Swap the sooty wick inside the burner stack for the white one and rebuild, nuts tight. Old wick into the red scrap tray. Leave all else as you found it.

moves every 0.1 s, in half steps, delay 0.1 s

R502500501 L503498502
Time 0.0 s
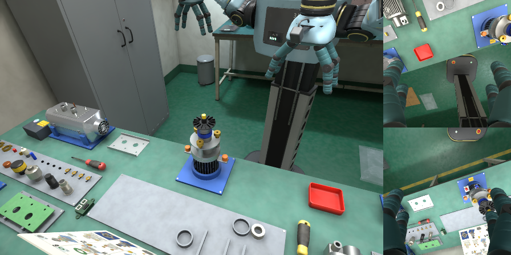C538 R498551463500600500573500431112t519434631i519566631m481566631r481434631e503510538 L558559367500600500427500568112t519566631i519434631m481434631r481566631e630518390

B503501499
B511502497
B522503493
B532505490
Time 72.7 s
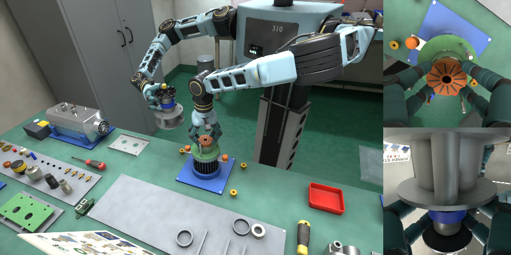C538 R470602421558500418582500558041t519471630i519529631m481525630r481475630e472569527 L503631400500600500400500490036t520525629i519473631m481474630r481525630e562547361

Lt499481494i500534486r500469487
L504494500i500532486m500531487r500470487
L504474500t499482494i500532487r500470488
L504452500i501531487m501530488r501471488
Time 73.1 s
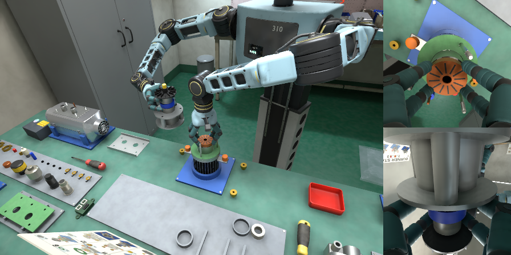C538 R470602421558500418582500558041t519471630i519529631m481525630r481475630e472569527 L503631400500600500400500490036t520525630i519473631m481474630r481526630e562547361

L508432498
L517426494
L548442477501502498500
L581468459
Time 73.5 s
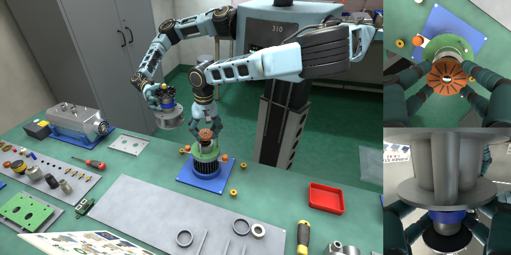C538 R470602421558500418582500558041t519471630i519529631m481525630r481475630e472569527 L503622400499600500400499490036t520525630i519473631m481474630r481526631e565542360

L607492446
L619510441
L616532442
L608556449e587518457
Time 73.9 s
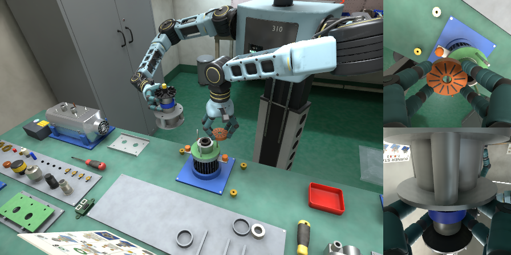C538 R470602421558500418582500558041t519471630i519529631m481525630r481475630e472569527 L517619392499600500400499491036t520525630i519473631m481474630r481526631e578539351

L588584458e558528471
L572606467i501531488m501530488r501471489
L552620477i501531488m501530488r501471489
L542626483500500500500t498483495i501531487m501530488r501471488
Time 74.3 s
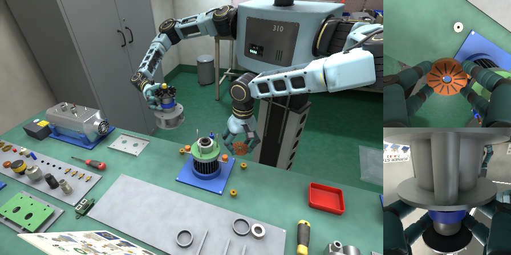C538 R470602421558500418582500558041t519471630i519529631m481525630r481475630e472569527 L532631384500600500400500491036t520525630i519473631m481474630r481526631e589543345

L536628486i501531488m501530488r501471488e502580492
L533628487i502530488m502529488r502471488e504590498
L528618491i502530488m502529488r502471488e509596500
L522604494i502530487m502529488r502471488e507582504
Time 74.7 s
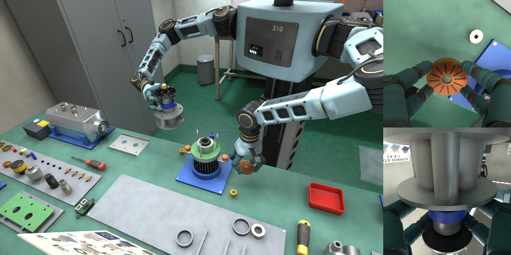C538 R470602421558500418582500558041t519471630i519529631m481525630r481475630e472569527 L538652381501600500400501491036t520526630i519473631m481474630r481526631e590555344

L514582496i502531487m502530488r502471488
L508562498i502531488m502530488r502471488
L504536500i502531488m502530488r502471488
Li502531488m502530488r502471488
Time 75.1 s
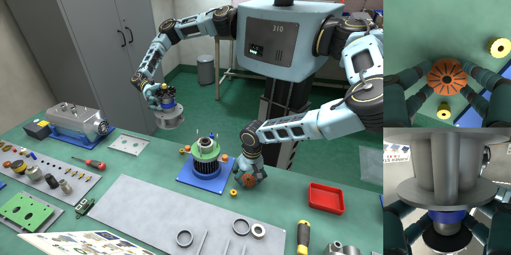C538 R470602421558500418582500558041t519471630i519529631m481525630r481475630e472569527 L540666380501600501400501491036t520526630i519473631m481474630r481526631e590566344

Li502531488m502530488r502471488
Li502531488m502530488r502471488
Li502530488m502530488r502471488
Li502530488m502530488r502471488
L503500499t499491498i501516496m501516496r501485496
Lt500501500i500501500m500501500r500501500
Lt500502500i500498500m500498500r500502500
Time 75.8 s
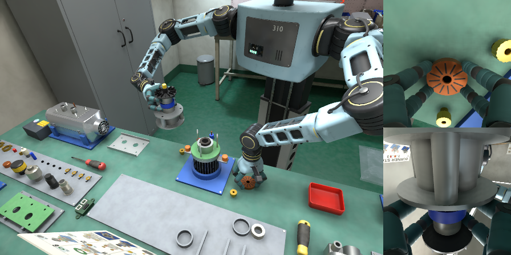C538 R470602421558500418582500558041t519471630i519529631m481525630r481475630e472569527 L540669380500600500400500491037t520526630i519473631m481473630r481526631e590568345

Lt500504500i500496500m500496500r500503500
Lt500505500i500495500m500494500r500505500
Lt499506501i500495500m500494500r500506500
Lt499503501m500497500r500504500
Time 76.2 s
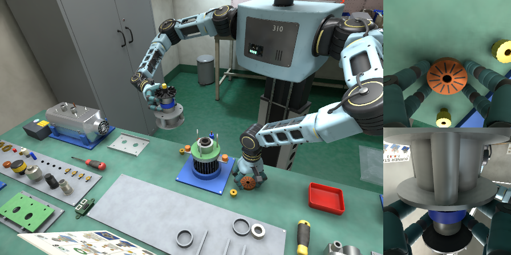C538 R470602421558500418582500558041t519471630i519529631m481525630r481475630e472569527 L540669380500600500400500491046t520531630i519469631m481469631r481530631e590568345

Li500498500
hold
hold
L503476502
L503454502
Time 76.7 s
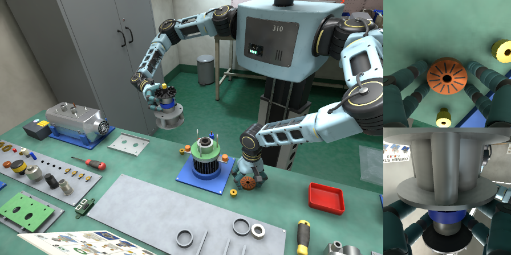C538 R470602421558500418582500558041t519471630i519529631m481525630r481475630e472569527 L540669380500600500400500491052t519534631i519466631m481466631r481534631e590568345

L502440501
L502442501
L503460499
hold
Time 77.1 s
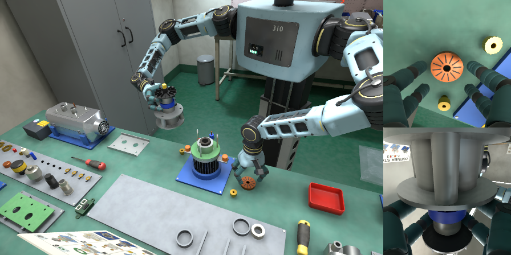C538 R470602421558500418582500558041t519471630i519529631m481525630r481475630e472569527 L540661380500600500400500491052t519534631i519466631m481466631r481534631e592563343

L503492499
hold
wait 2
Lt500502501i500499501m500498501r500502501
Rt500524492i501461481m501465483r501533485 Lt500510502i500491502m500490502r500510502
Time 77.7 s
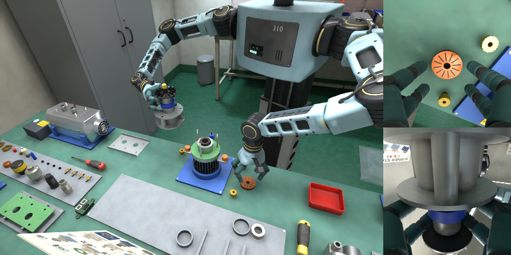C538 R470602421558500418582500558041t519471630i519529631m481525630r481475630e472569527 L540659380500600500400500491052t519534631i519466631m481466631r481534631e593562343

Lt500521502i500480502m500479502r500521502
Lt500526500i500473500m500473500r500527500
Lt500521498i500477498m500477498r500523498
hold
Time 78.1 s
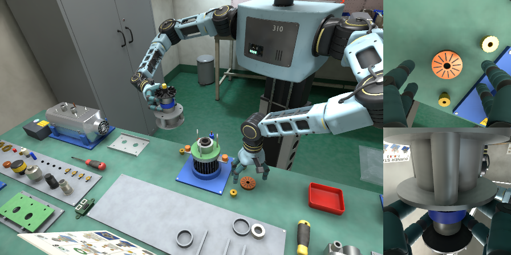C538 R470602421558500418582500558041t519471630i519529630m481525630r481475630e472569527 L540659380500600500400500491098t519558633i519444633m481444633r481557633e593562343

hold
Li500497499
hold
L501482503t500489500i500511500m500512500r500488500
Rt499525492i501461481m501465483r501534485 L494454506i500512500r500488500
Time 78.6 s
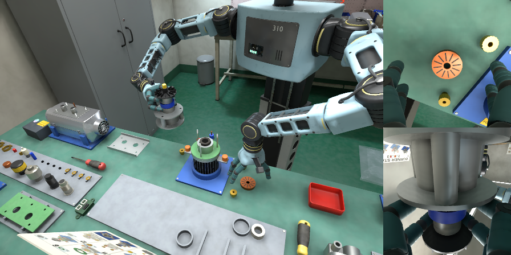C538 R470602421558500418582500558041t519471630i519529630m481525630r481475630e472569527 L540659380500600500400500491112t519565632i519435631m481435631r481565631e593562343

L488418509t500490499i500511499m500511499r500489499e502458497
Re499504497 L482390511500498500500t500490499i500510499m500511499r500490499e502444497
L478372515t500489499i500511499m500512497r500489499e500436500
L474366517t500488492i500512492m500513490r500488492
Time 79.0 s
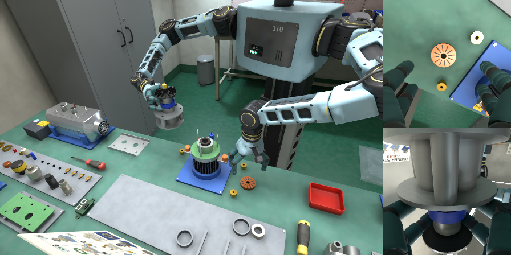C538 R470602421558500418582500558041t518471630i519529630m481525630r481475630e472569527 L538646381500600500400500491083t519549631i519450631m481451631r481550631e594557342

L462370522t500486486i500514487m500517484r500486487
L446380529t500485483i500516483m500515484r500484483
L423402541t500488487i500513486m500512488r500487486
L403430553t500496497i500504498m500502499r500496498
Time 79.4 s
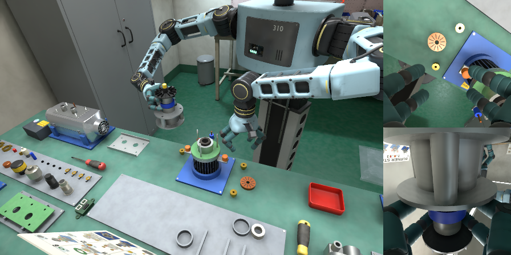C538 R470602421558500418582500558041t518471630i519529630m481525630r481475630e472569527 L531625385500600500400500490046t518530615i519468617m481470615r481532617e592547343

L389458561t500490495i500516493m500516491r500484493
L382480566t500498498i500503497m500502497r500498497
L391500562i500500496
L414520550t500502499i500497498m500496500r500503498
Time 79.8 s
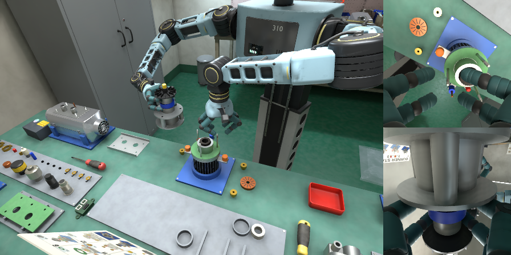C538 R470602421558500418582500558041t518471630i519529630m481525630r481475630e472569527 L512618394501600500400501490030t519523610i519478611m481478610r481523611e576545351

L444526533t500502500i500498499m500497500r500502499
L474520517t500501500
hold
L501502503
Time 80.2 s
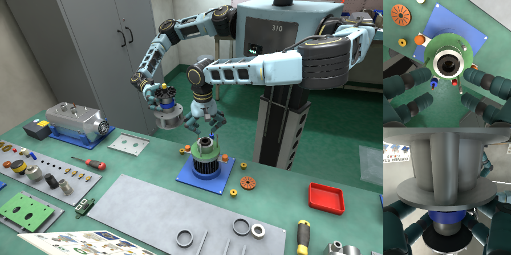C538 R470602421558500418582500558041t518471630i519529630m481525630r481475630e472569527 L503622400501600500400501490035t519526610i519475610m481474610r481526610e565548358

L502500501
hold
L502502501e499498502
L503518499e495502504
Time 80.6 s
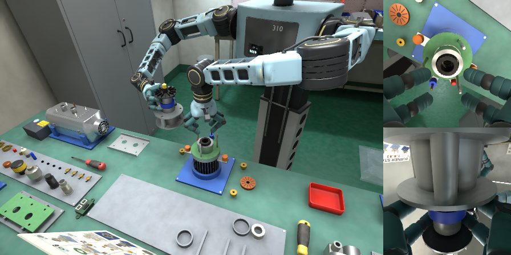C538 R470602421558500418582500558041t518471630i519529630m481525630r481475630e472569527 L503622400500600500400500490035t519526610i519474610m481474610r481526610e564548359

L503538499
L505556499
L504564500
L504558500499500502500
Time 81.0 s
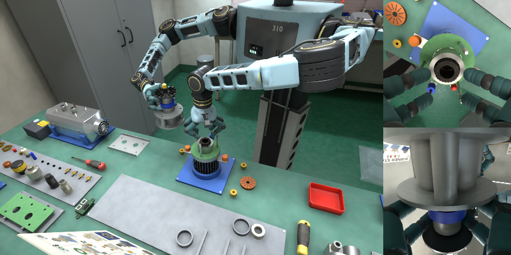C538 R470602421558500418582500558041t518471630i519529630m481525630r481475630e472569527 L502629400500600500400500490035t519526610i519474610m481474610r481526610e564550359

L504546500
hold
L504512500
hold
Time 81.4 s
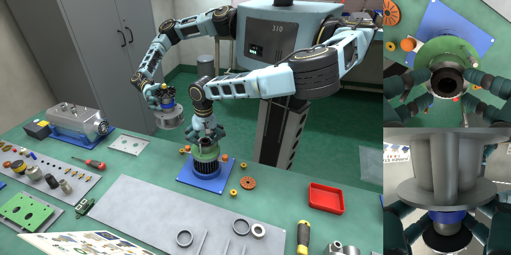C538 R470602421558500418582500558041t518471630i519529630m481525630r481475630e472569527 L503636400500600500400500490035t519526610i519474610m481474610r481526610e563554360

hold
hold
Lt500495499i500505499m500505499r500495499
Li500504500m500504500r500496500
Lt500495497i500509496m500509496r500491496
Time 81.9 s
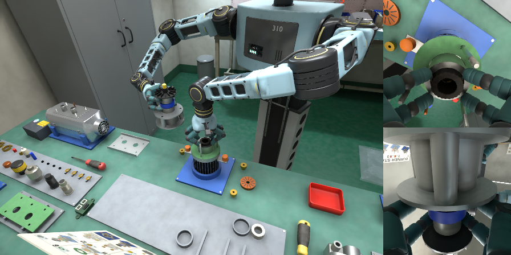C538 R470602421558500418582500558041t518471630i519529630m481525630r481475630e472569527 L503636400500600500400500490031t519523610i519476610m481476610r481524610e563554360

Lt500495499i500505499m500505499r500495499
Lt500495500i500505500m500505500r500495500
Lt500496501i500503501m500503501r500496501
Lt500497498i500506497m500506497r500494497
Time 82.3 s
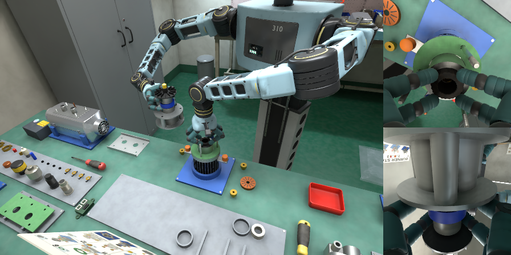C538 R470602421558500418582500558041t518471630i519529630m481525630r481475630e472569527 L503636400500600500400500490018t519517609i519483609m481483608r481517609e563554360

Lt500499499i500504498m500503498r500496498
Lt500498499i500504498m500504498r500496498
hold
Lt500497499i500504498m500504499r500496498
Li500505498m500505498r500495498
Li500506497r500495497
Lt500496498m500506497r500494497
Li500507496m500507496r500493496
L503486499t500495497i500508495
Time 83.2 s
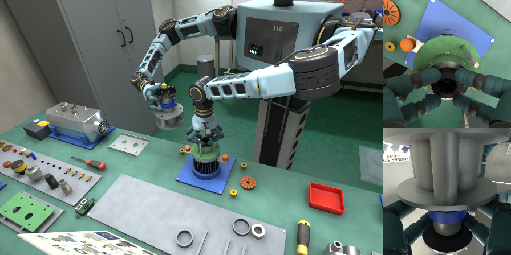C538 R470602421558500418582500558041t518471630i519529630m481525630r481475630e472569527 L503636400500600500400500490014t519516608i519485608m481485608r481515608e563554360

L503462499m500508495r500492495
L503438499
L504422500t500496497i500507496m500506496r500494496
L522426485498498499500t500496498
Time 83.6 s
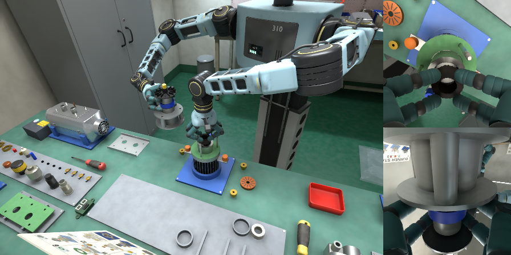C538 R470602421558500418582500558041t518471630i519529630m481525630r481475630e472569527 L502631400500600500400500490014t519515608i519485608m481485608r481515608e563552359

L551444460497492498500m500507496r500493496
L578466432495488497500t500495497i500508495m500508495r500492495
L598486413493484496500
L608502407493482496500
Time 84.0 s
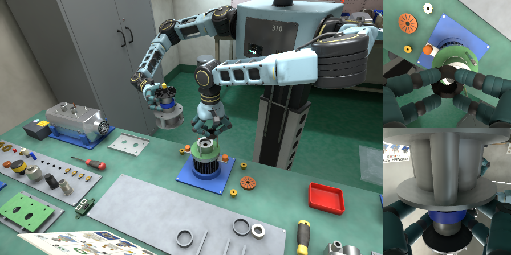C538 R469602421558500418582500558041t518471630i519529630m481525630r481475630e472569527 L510621393500600498401500486014t519515608i519485608m481485608r481515608e570546354

L614514409491480495500
L619524416491478495500e603498460
L624534424490478494500e604502467
L626542432490478494500e608508472
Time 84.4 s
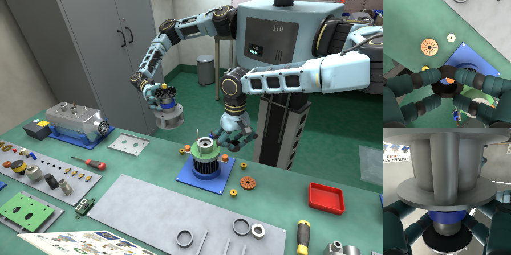C538 R470602421558500418582500558041t518471630i519529630m481525630r481475630e472569527 L528623378502600493403500475014t519515608i519485608m481485608r481515608e587544345

L630550438490480494500e606518480
L629556443491480495500e609522486
L629560447491480495500m500507496r500493496e614538494
Rt501524493r500533485 L630560450491478495500e621548502
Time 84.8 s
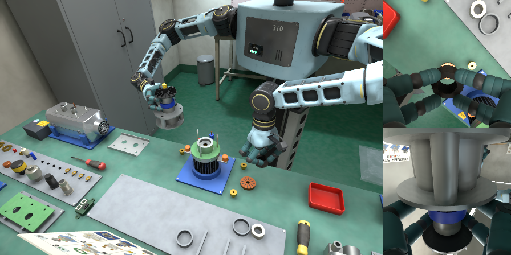C538 R470602421558500418582500558041t518471630i519529630m481525630r481475630e472569527 L548632367505599489407501464014t519515608i519485608m481485608r481515608e606546341

L629560452491478495500e627558512
L629560456491480495500t500496497i500507495e628556527
L627560464491482495500e622552537
L625560475491484495500e610542545
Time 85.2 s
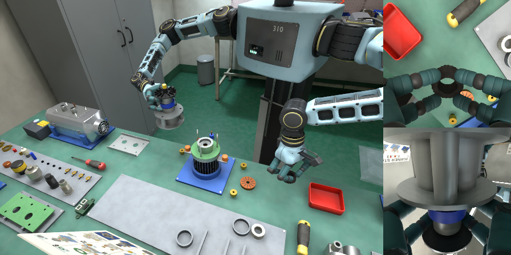C538 R470602421558500418582500558041t519471630i519529630m481525630r481474630e472569527 L568641359508599485412500453014t519515608i519485608m481485608r481515609e627555342

L622560484491486495500
L619558494493486496500
L614556503493488496500
L603552508495490497500
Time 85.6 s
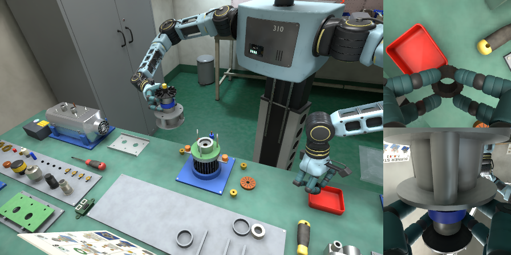C538 R470602421558500418582500558041t519471630i519529630m481525630r481474630e472569527 L587651356512598482416500446014t519515608i519485608m481485608r481515609e644560350

L589544509495492497500
L564532509
L538518506
Lt500497499i500505497m500505497r500495497
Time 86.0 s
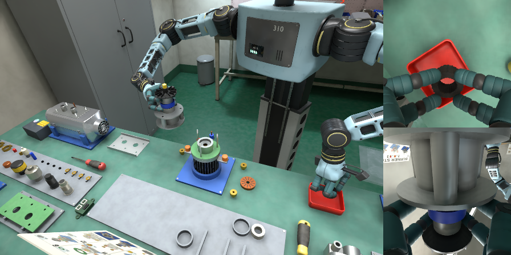C538 R470602421558500418582500558041t519471630i519529630m481525630r481474630e472569527 L601658357514597481418500443014t519515608i519486608m481485608r481515609e654560356

hold
hold
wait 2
Lt500498499i500504497
L501500503m500504497r500496497
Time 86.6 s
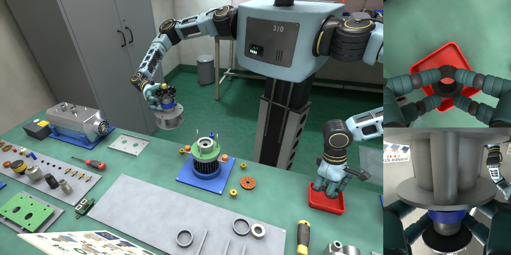C538 R470602421558500418582500558041t519471630i519529630m481525630r481474630e472569527 L602659357514597480418500443014t519515608i519485608m481485608r481515609e655560357

hold
hold
hold
L500520507
L498542512
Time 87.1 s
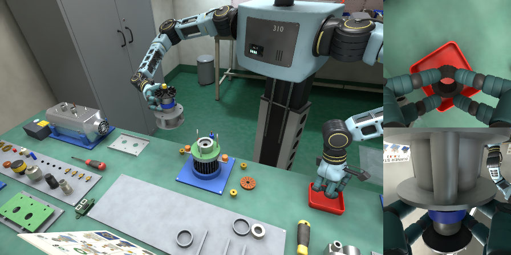C538 R470602421558500418582500558041t519471630i519529630m481525630r481474630e472569527 L602659357514597480418500443014t519515608i519486608m481485608r481515609e655560357

L498556512500498500500
L498554508t500497499i500505498m500505497r500495497e460526477
L500538504t500497498i500506496m500506496r500494496
Lt500496498m500507496r500493496
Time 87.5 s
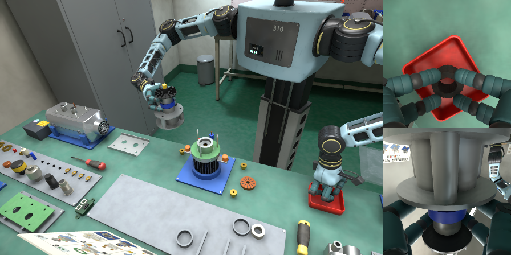C538 R470602421558500418582500558041t519471630i519529630m481525630r481474630e472569527 L601667358515597480419500442014t519515608i519486608m481485608r481515609e648563352

Lm500506496
Lt500498499i500504498m500504498r500496498
hold
Li500503498
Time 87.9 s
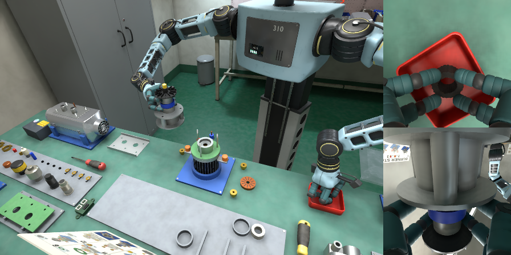C538 R470602421558500418582500558041t519471630i519529630m481525630r481474630e472569527 L601669358514597480419500442014t519515608i519486608m481485608r481515609e647564352

Lt500499500i500502499m500502499r500498499
Lt500501500i500500499m500500499r500501500
Lt500502500i500498500m500498500r500502500
Lt500504500i500495500m500495500r500505500
Lt500505500i500493500m500494500r500506500
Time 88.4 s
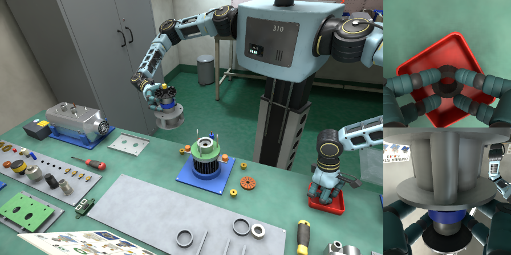C538 R470602421558500418582500558041t519471630i519529630m481525630r481474630e472569527 L601669358514597481419500442015t519516609i519485608m481485608r481516609e647564352

Lt500504500i500495500m500495500
Lm500497501
Lm500498501
Lm500498501
Lm500498501
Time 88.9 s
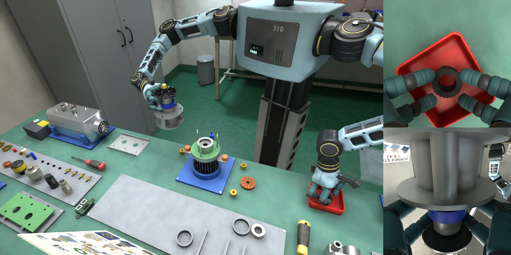C538 R470602421558500418582500558041t519471630i519529630m481525630r481474630e472569527 L601669358514597481419500442027t519522609i519479608m481479608r481522609e647564352

hold
Lm500498501
hold
Lm500497501
L503496502t500504502i500495502m500493503r500504502
L503474502m500492503r500504501
L499448502m500493503
L486424501499502502500m500497501
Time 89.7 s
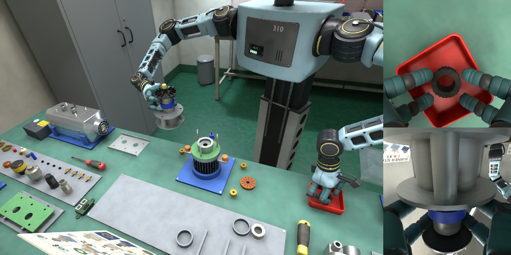C538 R470602421558500418582500558041t519471630i519529630m481525630r481474630e472569527 L601668358514597481419501442033t519524610i519476610m481474610r481524610e648564352

L467412497501504503500t500501500m500500499
L435416493502506501500m500501499
L407428489503508502500m500501499
L384442482505504503500
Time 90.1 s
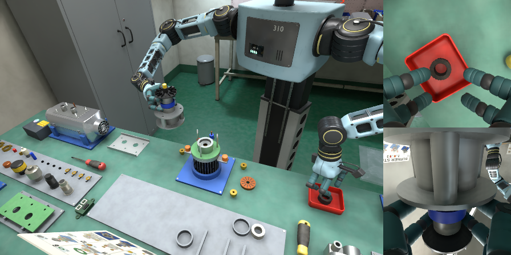C538 R470602421558500418582500558041t519471630i519529630m481525630r481474630e472569527 L598657358513597481418500443036t519526611i519474610m481473611r481526610e652560355

L375454472506498506500
L377470462507484508500
L383482451507472511500e407506461
L393494446509462512500e417504469
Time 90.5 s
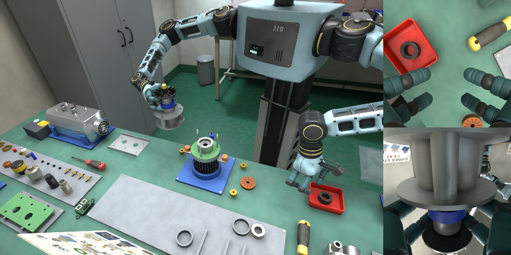C538 R470602421558500418582500558041t519471630i519529630m481525630r481474630e472569527 L579648355511598483417500444036t519526611i519474610m481474610r481526610e639563347

L402500442508456514500e422504476
L409506441508454514500
L413508439508454514500
L413508439508454514500
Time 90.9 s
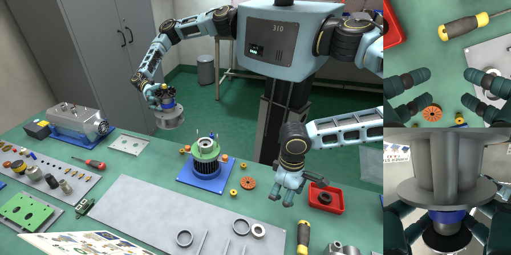C538 R470602421558500418582500558041t519471630i519529630m481525630r481474630e472569527 L561647346509599491431499427036t519526611i519474610m481474610r481526610e626564343

L415512440506454513500
L422532444506458513500
L431552451505462512500
L454562467504474509500
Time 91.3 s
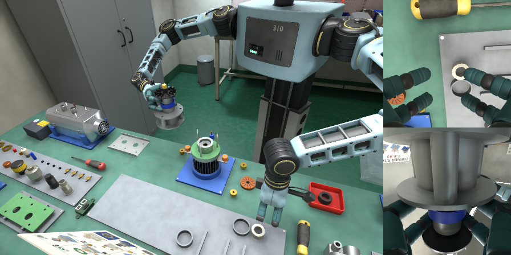C538 R470602421558500418582500558041t519471630i519529630m481525630r481474630e472569527 L545650335503600498455500411036t519526611i519474610m481474610r481526610e614567342

L477560480
L493544492498494503500
hold
hold
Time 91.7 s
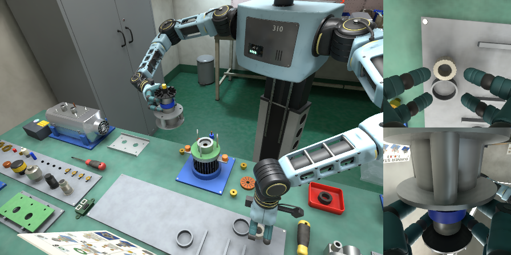C538 R470602421558500418582500558041t519471630i519529630m481525630r481474630e472569527 L538659331500600501466501406036t519526611i519474610m481474610r481526610e607572343

hold
hold
Rt499524493i501461481m501465483r501533486
Ri501461481m501465483r501533486 L504510505
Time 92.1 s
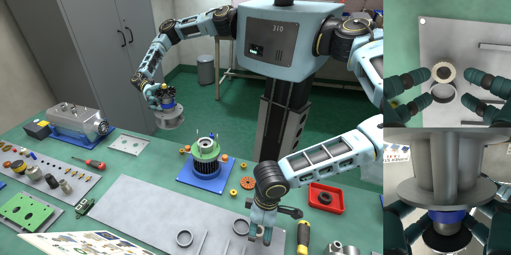C538 R470602421558500418582500558041t519471630i519529630m481525630r481474630e472569527 L538660331500600500466499406036t519526611i519474610m481474610r481526610e607572343

Ri501461481m501465483r501533486 L504532509
Rt500525493i501461481m501465483r501534485 L503546511
Ri501461481m501465483r501534485 L501550510500498500500
Rt500525492i501461480m501465482r501534484 L501538505
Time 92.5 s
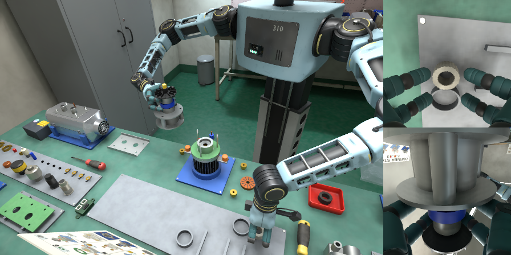C538 R470602421558500418582500558041t518471630i519528630m481525630r481474630e472569527 L538666332500600500466500406036t519526611i519474610m481474610r481526610e606574343

Ri501462481m501465483r501534485 L502524504
Ri501462481m501466483r501533485
Ri501462481m501466483r501534485
Ri501462481m501466483r501534485
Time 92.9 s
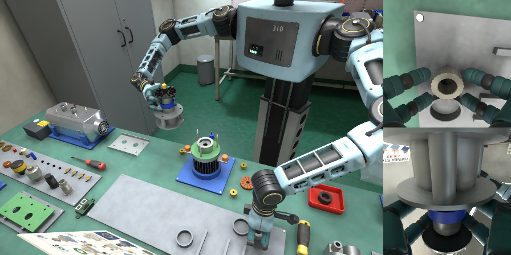C538 R470602421558500418582500558041t518471630i519528630m481525630r481474630e472569527 L538670332500600500467500406036t519526611i519474610m481474610r481526610e604576344

hold
Lt500496499i500505499m500505499r500495500
Lt500490499i500511499m500511499r500489500
Lt500490499r500490499
Lt500497498i500504497m500504497r500492497
